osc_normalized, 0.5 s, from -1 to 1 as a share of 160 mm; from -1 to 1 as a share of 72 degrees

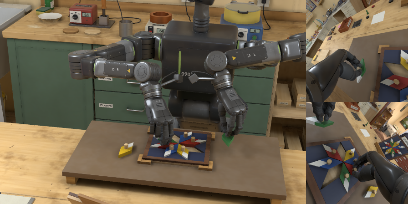R 542 -46 944, 0 0 -100, 83 56 0, 6, tips 16 36 124, 24 58 125, 7 56 125, -10 41 61, -21 40 56. L 499 156 979, 0 0 -100, -71 -70 0, 6, tips 15 -35 124, 24 -54 126, 6 -57 125, -10 -40 62, -21 -40 56. Base. Camera 1901 190 1730, -89 -18 -43, -21 98 2

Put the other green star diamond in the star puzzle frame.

[0.001, 0.003, 0.005, 0.000, 0.000, 0.000, 0.84, -0.003, -0.028, 0.004, 0.005, 0.027, 0.007, 0.000, 0.012, 0.001, 0.000, 0.000, 0.000, 0.000, 0.000, 0.000, 0.067, -0.167, 0.026, 0.001, -0.003, -0.420, 0.99, 0.000, 0.000, 0.000, 0.000, 0.000, 0.000, 0.000, 0.000, 0.000, 0.000, 0.000, 0.000, 0.000, 0.000, 0.000, 0.000, 0.000, 0.000]
